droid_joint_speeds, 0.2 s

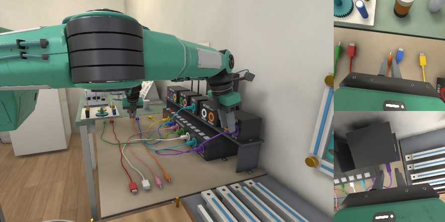R joints 97 42 -101 77 -93 73 -141, 759 -317 166, 27 -2 -96, -5 -100 0, 32. L joints 89 42 -110 106 -108 93 -28, 557 289 34, 3 42 -91, 100 -7 -1, 12. Torso joints 621. Camera 360 -805 400, 34 89 -29, 94 -35 1

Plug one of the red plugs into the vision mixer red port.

[0.10, 0.23, -0.07, 0.58, -0.21, 0.13, 0.98, 0.71, 0.24, 0.01, 0.06, 0.08, -0.01, 0.03, -0.64, 1.00, 0.000]
